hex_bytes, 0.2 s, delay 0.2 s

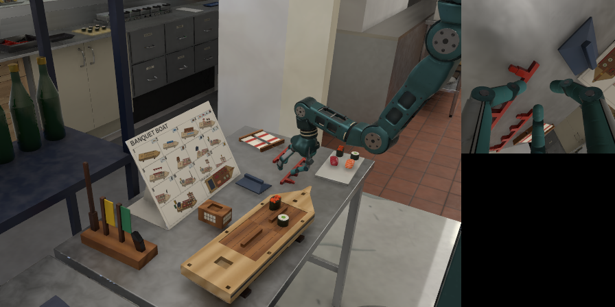R 223 767 1381, -43 88 22, -80 -48 35, 42, tips 0 -29 152, 26 15 152, -25 15 153. Base. Camera 831, 1 46 89, 100 -2 0

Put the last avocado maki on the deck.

5E67E87EE8126DCB7CB80800800800800800800800800800800800800
